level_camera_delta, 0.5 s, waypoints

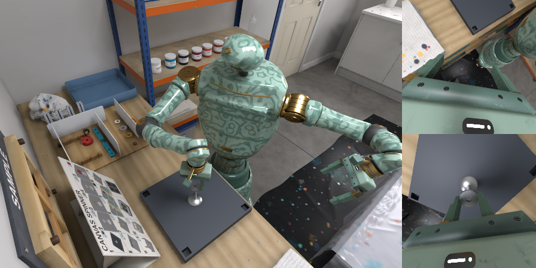R 13 799 550, 0 100 0, -99 0 11, 38. L 464 660 472, -56 83 8, 13 -1 99, 110. Base. Camera 934, 3 68 73, 100 -4 0

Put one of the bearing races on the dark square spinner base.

R501528502500500500495 L500500500 B500500500
